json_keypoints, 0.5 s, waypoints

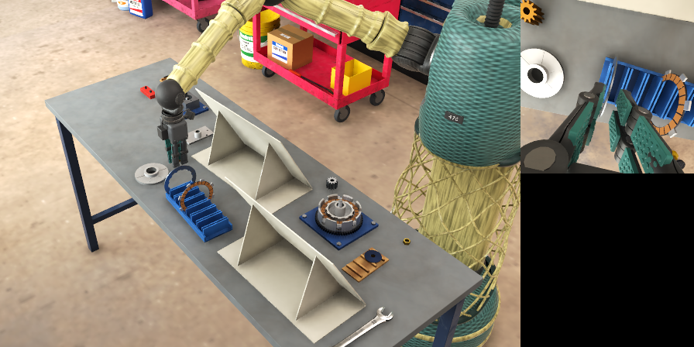R 791 -637 155, 0 0 -100, 30 95 0, 18. Camera 1828 531 1301, -61 -49 -62, -62 78 -1
{"arm": {"points": [791.3, -637.3, 274.9, 785.5, -655.0, 154.9, 796.9, -618.8, 155.0]}}

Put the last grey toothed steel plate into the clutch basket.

{"arm": {"points": [790.8, -636.5, 247.3, 785.8, -654.8, 127.3, 796.9, -618.5, 127.3]}}
